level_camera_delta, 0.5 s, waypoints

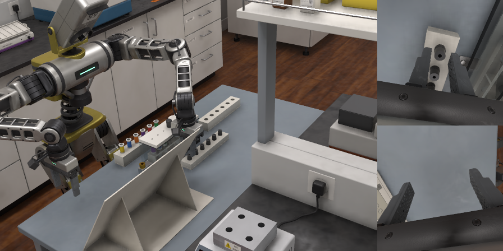R -452 950 1265, 0 100 0, -79 0 61, 80. L -67 1011 1521, 0 100 0, -80 0 61, 26. Base. Camera 1071, -3 51 86, 100 7 0

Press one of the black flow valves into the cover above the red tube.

R501500501500499500501 L500514500500499500500 B500500500
